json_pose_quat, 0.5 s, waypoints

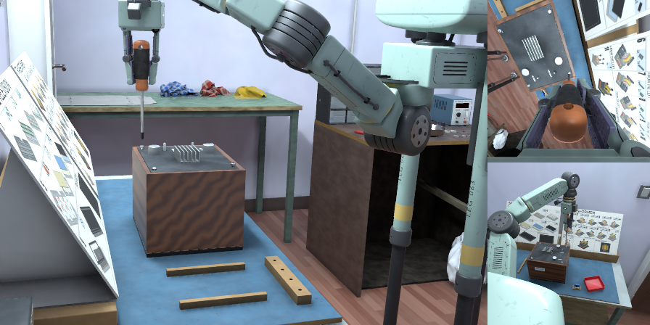R 761 -97 324, 0 0 -100, 96 -27 0, 29. Base. Camera 868 1120 441, -25 -94 -24, -97 25 4
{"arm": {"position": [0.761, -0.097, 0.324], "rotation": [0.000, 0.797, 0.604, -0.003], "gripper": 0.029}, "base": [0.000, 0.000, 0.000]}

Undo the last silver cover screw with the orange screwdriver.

{"arm": {"position": [0.764, -0.057, 0.324], "rotation": [0.000, 0.997, 0.079, -0.003], "gripper": 0.000}}
